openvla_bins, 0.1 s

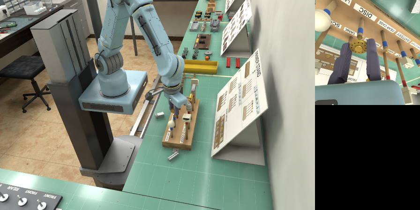R 60 13 984, 7 79 61, -51 -50 70, 26. Base. Camera 743, -7 -79 -61

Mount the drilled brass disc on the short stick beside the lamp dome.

128 131 130 128 128 128 0 128 128 128
